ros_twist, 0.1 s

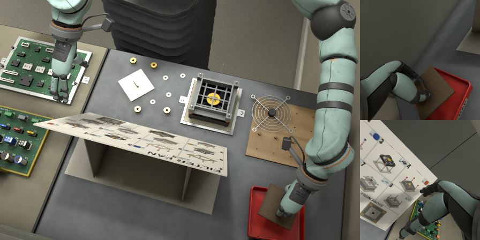R 461 16 245, 0 0 -100, 100 0 0, 81, tips 13 -10 103, 18 89 104, 3 90 105. L 498 565 99, 0 0 -100, -100 7 0, 10, tips 13 -23 104, 13 -55 105, 5 -38 53. Base. Camera 719 399 933, -36 -16 -92, -41 91 0

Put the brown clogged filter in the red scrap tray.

right_twist: {linear: {x: 0.000, y: 0.000, z: 0.000}, angular: {x: 0.00, y: 0.00, z: 0.00}}
right_gripper: {position: 0.081}
right_thumb: {thumb_x: 0.000, thumb_y: 0.000, thumb_z: 0.000}
right_index: {index_x: 0.000, index_y: 0.000, index_z: 0.000}
right_middle: {middle_x: 0.000, middle_y: 0.000, middle_z: 0.000}
left_twist: {linear: {x: 0.006, y: 0.002, z: -0.034}, angular: {x: 0.00, y: 0.00, z: 0.00}}
left_gripper: {position: 0.000}
left_thumb: {thumb_x: 0.000, thumb_y: 0.000, thumb_z: 0.000}
left_index: {index_x: 0.000, index_y: 0.000, index_z: 0.000}
left_middle: {middle_x: 0.000, middle_y: 0.000, middle_z: 0.000}
cmd_vel: {linear: {x: 0.000, y: 0.000}, angular: {z: 0.00}}
